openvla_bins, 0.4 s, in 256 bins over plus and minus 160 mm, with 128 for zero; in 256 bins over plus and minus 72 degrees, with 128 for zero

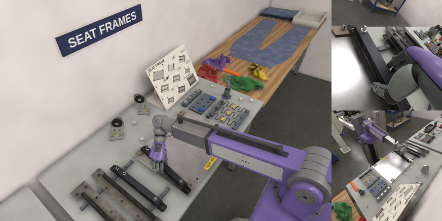R -15 280 1112, 10 78 61, -23 62 -75, 33, tips 28 24 121, 20 76 123, 5 67 122, -12 62 118, -27 69 108. Base. Camera 999, -4 -73 -68

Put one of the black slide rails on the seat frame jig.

129 127 129 128 126 127 49 128 128 128 128 129 129 128 128 128 128 126 128 128 128 128 128 128 128
